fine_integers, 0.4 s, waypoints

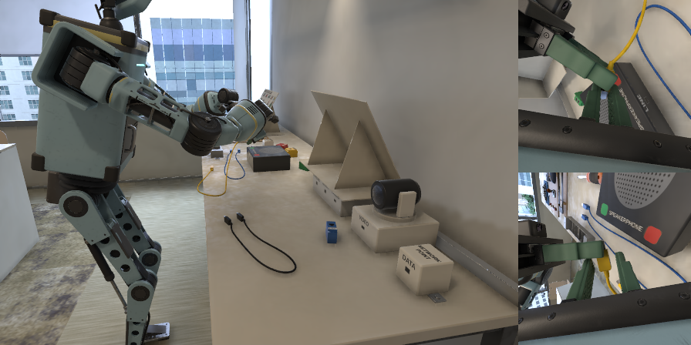R 499 81 141, -11 80 -59, 42 -50 -76, 32. L 512 103 144, 33 -60 -73, -42 59 -68, 12. Base. Camera 304 -1206 417, 18 93 -31, 98 -19 -1
49928,8127,14054,-21399,-5415,-1182,3164,51189,10260,14396,-8088,26641,-10839,1197,0,0,0

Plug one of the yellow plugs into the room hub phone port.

49959,8120,14036,-21400,-5413,-1187,0,51184,10266,14387,-8089,26643,-10836,0,-8,-9,-1
